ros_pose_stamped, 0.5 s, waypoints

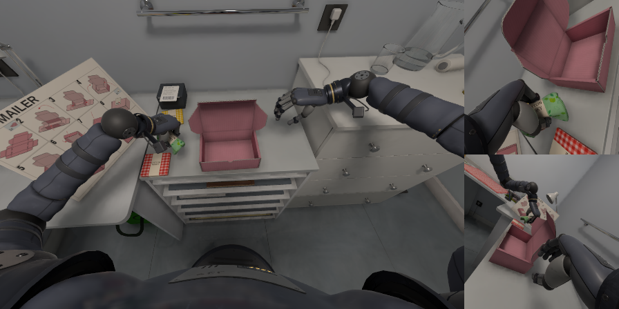R 569 -150 943, 1 44 -90, 3 90 44, 35, tips 15 22 124, 21 72 126, 4 72 125, -13 72 121, -28 75 109. L 508 236 878, 15 10 -98, -84 54 -8, 4, tips 16 -23 124, 20 -42 122, 4 -42 123, -12 -45 121, -27 -87 110. Base. Camera 122 4 1356, 57 3 -82, 6 -100 0
right_pose: {position: {x: 0.5690, y: -0.1495, z: 0.9426}, orientation: {x: 0.016, y: 0.975, z: 0.224, w: 0.002}}
right_gripper: {position: 0.0351}
right_thumb: {thumb_x: 0.0148, thumb_y: 0.0217, thumb_z: 0.1240}
right_index: {index_x: 0.0206, index_y: 0.0718, index_z: 0.1255}
right_middle: {middle_x: 0.0043, middle_y: 0.0718, middle_z: 0.1251}
right_ring: {ring_x: -0.0129, ring_y: 0.0724, ring_z: 0.1212}
right_little: {little_x: -0.0275, little_y: 0.0747, little_z: 0.1089}
left_pose: {position: {x: 0.5080, y: 0.2359, z: 0.8780}, orientation: {x: -0.480, y: 0.873, z: 0.007, w: 0.092}}
left_gripper: {position: 0.0038}
left_thumb: {thumb_x: 0.0156, thumb_y: -0.0230, thumb_z: 0.1237}
left_index: {index_x: 0.0201, index_y: -0.0416, index_z: 0.1220}
left_middle: {middle_x: 0.0045, middle_y: -0.0422, middle_z: 0.1231}
left_ring: {ring_x: -0.0119, ring_y: -0.0452, ring_z: 0.1210}
left_little: {little_x: -0.0274, little_y: -0.0869, little_z: 0.1099}
base: {forward: 0.0000, left: 0.0000, turn_left: 0.000}

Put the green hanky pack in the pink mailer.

right_pose: {position: {x: 0.5691, y: -0.1496, z: 0.9426}, orientation: {x: 0.016, y: 0.975, z: 0.224, w: 0.002}}
right_thumb: {thumb_x: 0.0148, thumb_y: 0.0210, thumb_z: 0.1243}
right_middle: {middle_x: 0.0042, middle_y: 0.0724, middle_z: 0.1251}
right_ring: {ring_x: -0.0129, ring_y: 0.0726, ring_z: 0.1213}
right_little: {little_x: -0.0272, little_y: 0.0753, little_z: 0.1095}
left_pose: {position: {x: 0.4604, y: 0.1717, z: 0.8994}, orientation: {x: -0.279, y: 0.951, z: 0.023, w: 0.134}}
left_gripper: {position: 0.0000}
left_thumb: {thumb_x: 0.0158, thumb_y: -0.0289, thumb_z: 0.1229}
left_index: {index_x: 0.0196, index_y: -0.0391, index_z: 0.1209}
left_middle: {middle_x: 0.0045, middle_y: -0.0421, middle_z: 0.1231}
left_ring: {ring_x: -0.0124, ring_y: -0.0455, ring_z: 0.1208}
left_little: {little_x: -0.0277, little_y: -0.0892, little_z: 0.1095}
base: {forward: 0.0001, left: 0.0000, turn_left: 0.000}
